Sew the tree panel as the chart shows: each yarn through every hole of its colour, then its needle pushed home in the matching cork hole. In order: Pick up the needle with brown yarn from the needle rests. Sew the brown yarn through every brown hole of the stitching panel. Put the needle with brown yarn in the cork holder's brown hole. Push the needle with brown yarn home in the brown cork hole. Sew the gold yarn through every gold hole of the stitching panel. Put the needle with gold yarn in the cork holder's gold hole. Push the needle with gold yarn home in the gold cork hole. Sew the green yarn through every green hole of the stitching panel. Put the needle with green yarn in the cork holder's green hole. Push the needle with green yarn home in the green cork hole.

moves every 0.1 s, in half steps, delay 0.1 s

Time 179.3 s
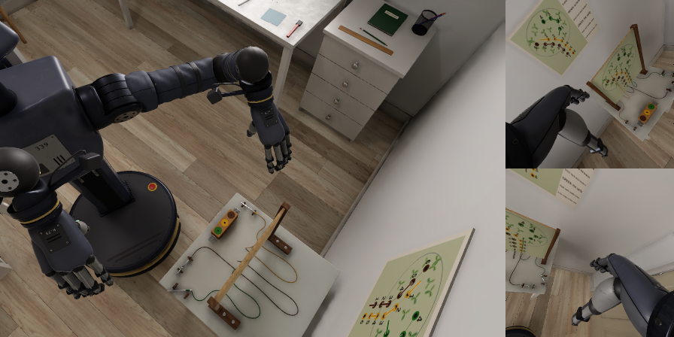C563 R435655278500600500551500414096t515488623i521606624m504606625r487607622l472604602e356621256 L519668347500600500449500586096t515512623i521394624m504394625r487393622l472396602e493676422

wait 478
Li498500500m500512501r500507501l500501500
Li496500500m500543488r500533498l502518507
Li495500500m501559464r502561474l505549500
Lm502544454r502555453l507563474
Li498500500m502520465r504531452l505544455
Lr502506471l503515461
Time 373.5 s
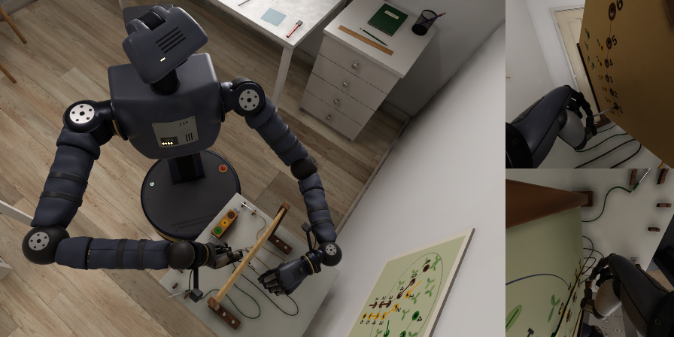C563 R510735293595523523478597495007t518531607i518563608m507543574r490540566l479539560e392690291 L526738276424563484548570552000t518462606i520448608m506456568r490459561l479460555e565735370

R498462506498494496500 L535482476498488498500
R515474509500494498500 L512458491
R520490509500496498500 L490456505500502500500e514486503
R518498505 L479474513500506500500
R510500501 L481490511
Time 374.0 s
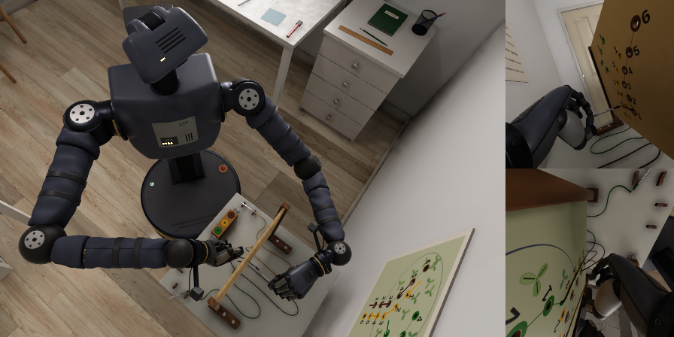C563 R511729295594520528481598493007t518531607i518563608m507543574r490540566l479539560e392688291 L530731272426564479546571554000t518462606i520448608m506456568r490459561l479460555e567732369

L490498507
hold
hold
hold
hold
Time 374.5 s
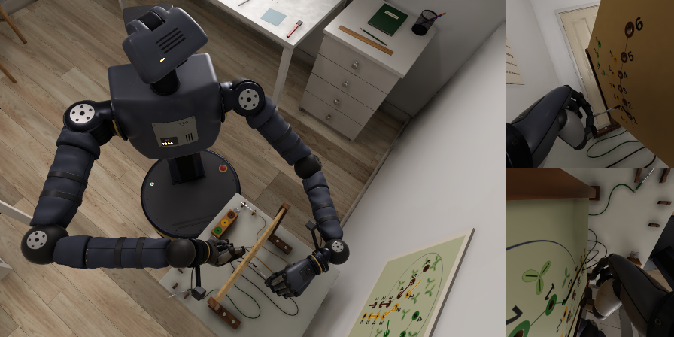C563 R512729295594520527481598493007t518531607i518563608m507543574r490540566l479539560e393688291 L529730274426564480547571553000t518462606i520448608m506456568r490459561l479460555e567732370

hold
hold
hold
hold
hold
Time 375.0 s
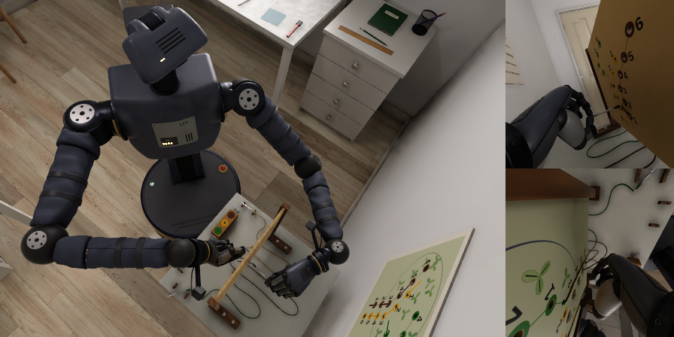C563 R512729295594520527481598493007t518531607i518563608m507543574r490540566l479539560e393688291 L529730274426564480547571553000t518462606i520448608m506456568r490459561l479460555e567732370

hold
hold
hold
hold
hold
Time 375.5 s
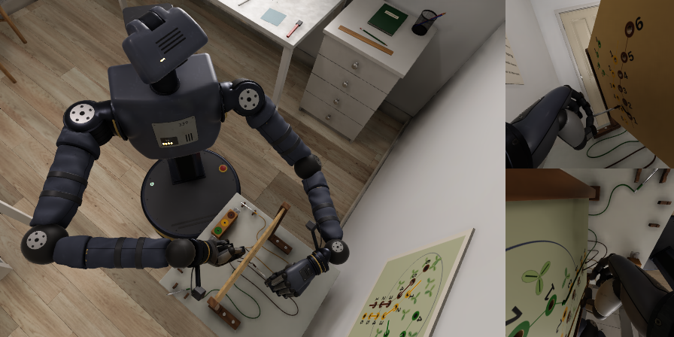C563 R512729295594520527481598493007t518531607i518563608m507543574r490540566l479539560e393688291 L529730274426564480547571553000t518462606i520448608m506456568r490459561l479460555e567732370

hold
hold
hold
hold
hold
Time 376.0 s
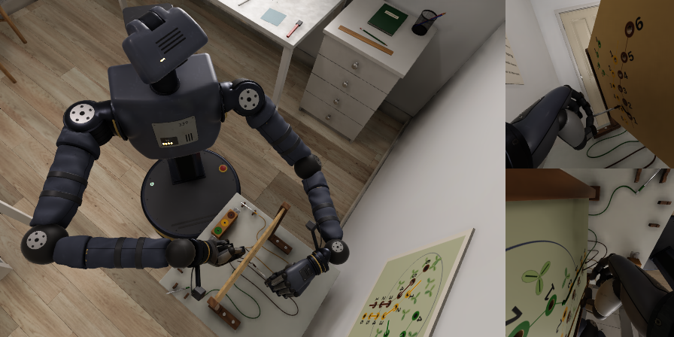C563 R512729295594520527481598493007t518531607i518563608m507543574r490540566l479539560e393688291 L529730274426564480547571553000t518462606i520448608m506456568r490459561l479460555e567732370

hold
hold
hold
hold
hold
